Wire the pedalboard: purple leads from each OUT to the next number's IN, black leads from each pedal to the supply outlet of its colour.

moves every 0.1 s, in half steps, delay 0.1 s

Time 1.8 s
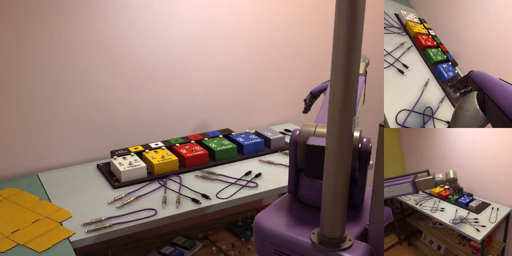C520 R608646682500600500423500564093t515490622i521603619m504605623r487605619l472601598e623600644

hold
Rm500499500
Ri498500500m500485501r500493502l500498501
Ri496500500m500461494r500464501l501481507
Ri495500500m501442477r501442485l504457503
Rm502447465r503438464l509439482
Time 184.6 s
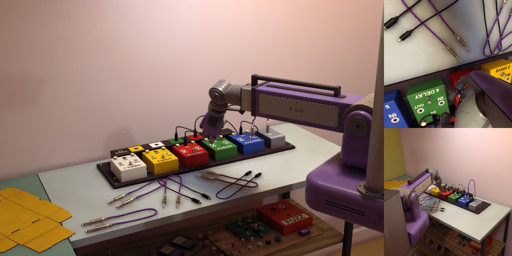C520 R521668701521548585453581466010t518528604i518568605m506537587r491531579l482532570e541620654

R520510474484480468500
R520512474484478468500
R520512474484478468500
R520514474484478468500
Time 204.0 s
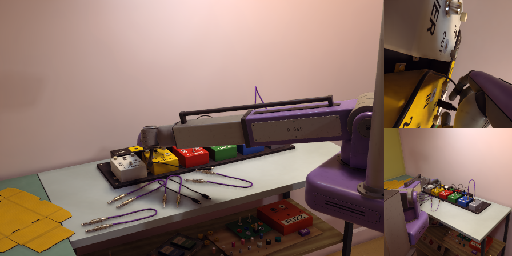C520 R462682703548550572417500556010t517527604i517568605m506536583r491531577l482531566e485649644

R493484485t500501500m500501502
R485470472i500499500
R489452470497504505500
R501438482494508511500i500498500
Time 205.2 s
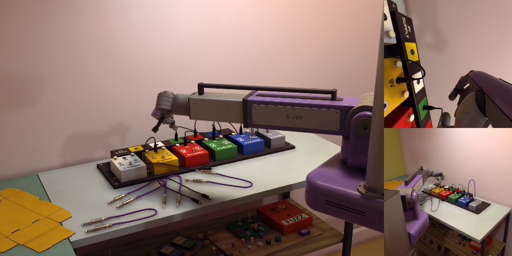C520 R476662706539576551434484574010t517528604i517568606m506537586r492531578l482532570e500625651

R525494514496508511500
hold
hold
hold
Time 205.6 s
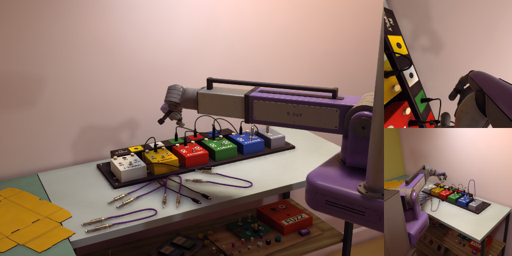C520 R481661709535582546441481579010t517528604i517568606m506537586r492531578l482532570e505622654

B499503500
B497512500
B493525500
B489538500
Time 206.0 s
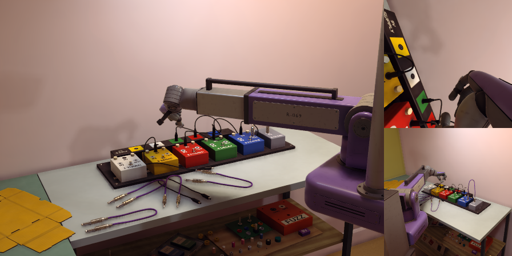C520 R480661707535582546441481579010t517528604i517568606m506537586r492531578l482532570e504622652

B487547499
B486553499
B485554500
B485553500
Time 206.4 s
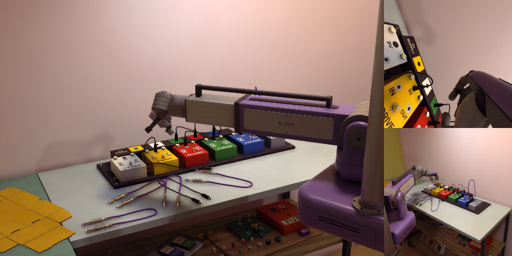C520 R469661684535582546441481579010t517528604i517568606m506537586r492531578l482532570e493622629

B486548500
B489539500
B493527500
B496515499
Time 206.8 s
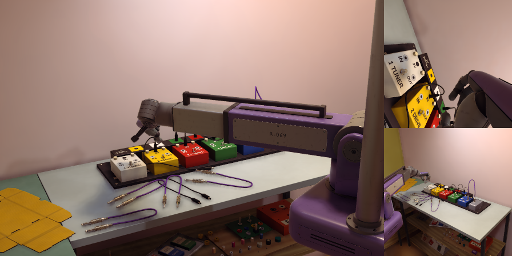C520 R462661668535581546441481579010t517528604i517568606m506537586r492531578l482532570e487622615

hold
hold
hold
hold
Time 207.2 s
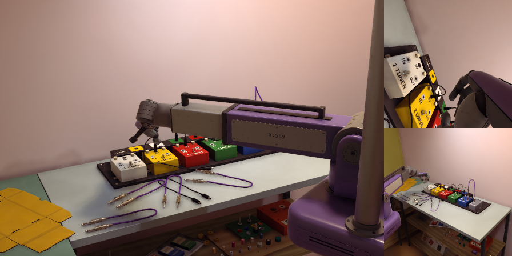C520 R462661667535582546441481579010t517528604i517568606m506537586r492531578l482532570e486622612

hold
hold
R504498501
R517500503499506506500
R532502507496512513500
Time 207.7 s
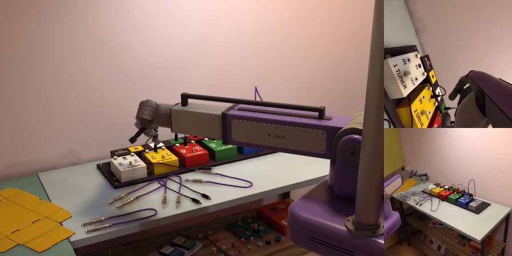C520 R462661667535582546441481579010t517528604i517568606m506537586r492531578l482532570e486622612

R551504511494518521500
R561506514492522526500
R568508514491524528500
R568508516491524528500
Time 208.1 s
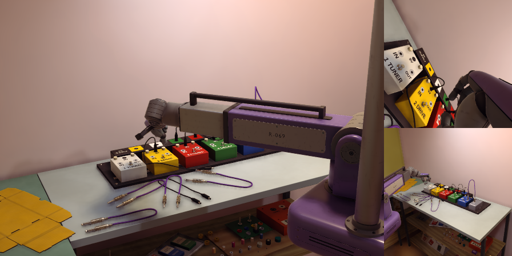C520 R472663669528588538456477587010t517528604i517568606m506537586r492531578l482532570e497622614

R568508516491524528500
R570510516491526528500
R570512514493526528500
R567516512493526530500
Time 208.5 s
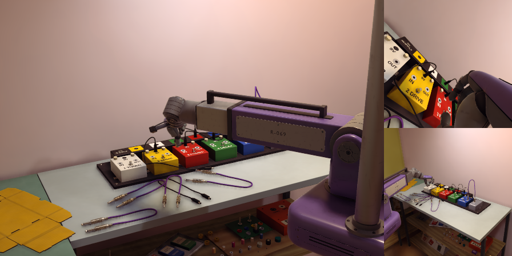C520 R483665671517594529473476593010t517528604i517568606m506537586r492531578l482532570e506622617

R565520513493526530500
R563526513491526528500
R561532514491524528500
R559536512491524528500
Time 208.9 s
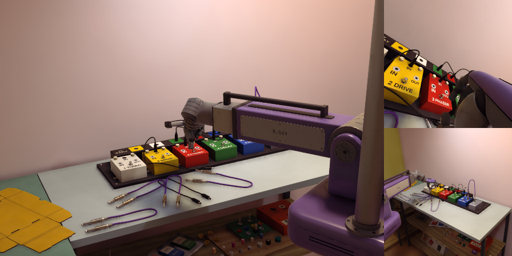C520 R497670674500598521498479598010t517528604i517568606m506537586r492531578l482532570e522626620

R555542511491526528500
R550546509491526528500
R546550510491526528500
R544554508493526528500
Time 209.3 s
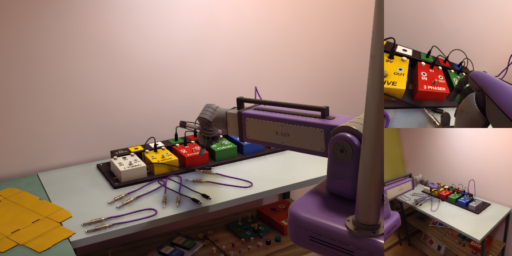C520 R507679676483597516519487597010t517528604i517568606m506537586r492531578l482532570e532632623

R540554507493524528500
R538552506493524528500
R534544506492520524500
R525534504495516517500
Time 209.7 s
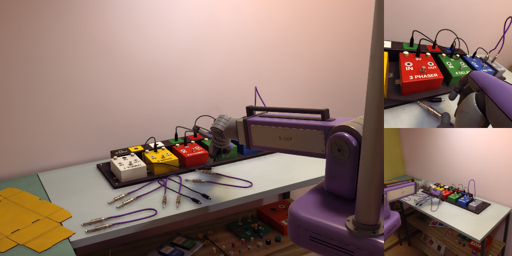C520 R513689677469594516535496594010t517528604i517568606m506537586r492531578l482532570e538639624

R515518503497510509500
hold
R502498500500500500500
hold
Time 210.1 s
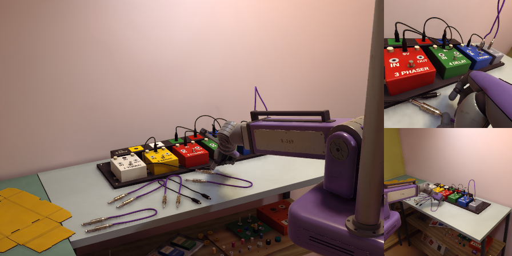C520 R516693678462591516542501591010t517528604i517568606m506537586r492531578l482532570e542643624

hold
R500500500
hold
R498502500
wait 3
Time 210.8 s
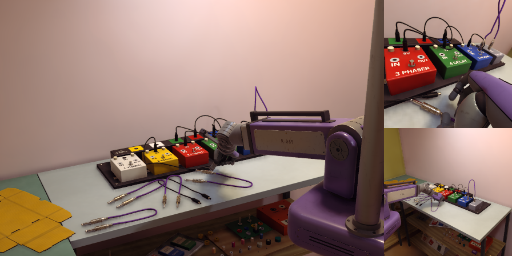C520 R516694678462591516542501591010t517528604i517568606m506537586r492531578l482532570e541643624

R489512504
R477528510498500500500
R475536510
R485534507
R492528503
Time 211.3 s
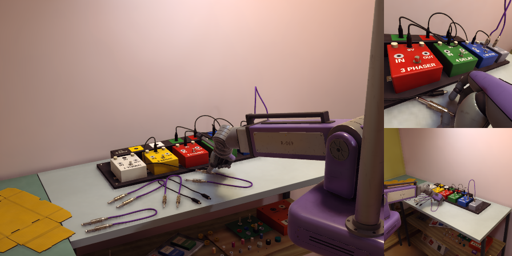C520 R512699679463592515542502591010t517528604i517568606m506537586r492531578l482532570e537648627

R498524502
R500516500
hold
Rt500503500i500498501
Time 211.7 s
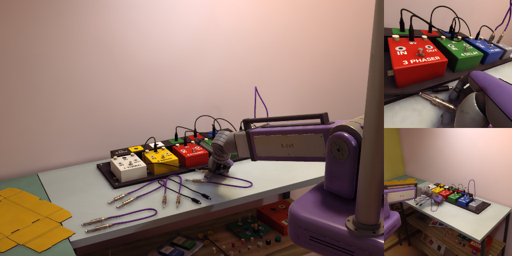C520 R511703680462591515542502591009t517528604i518567604m506537586r492531578l482532570e537650627

Rt500504500i500496501
hold
R500506500t500503500i500496501
Ri500496500
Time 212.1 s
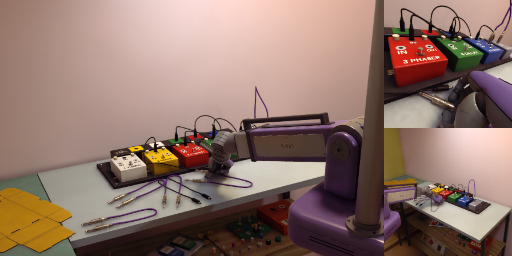C520 R511703680462591515542502591004t518531604i518563604m506537586r492531578l482532570e537651627

Rt500502500
Rt500503500i501496500
Rt499503501i500496500
Rt499504501
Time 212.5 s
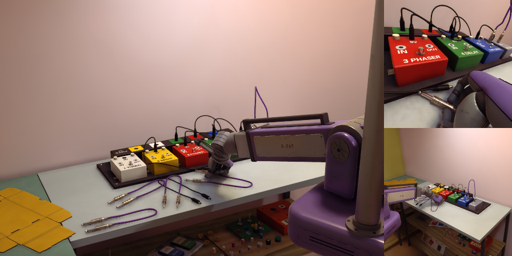C520 R511703680462591515542502591000t518534603i519558603m506537586r492531578l482532570e537651627

Rt499500500i500499500
Rt500502499i501498499m500498497r500499497l500500498
Ri501497498m500498496r500499496l501499496
Rt499504499i500496498m500498496
Rm500498496r500499496l501499496
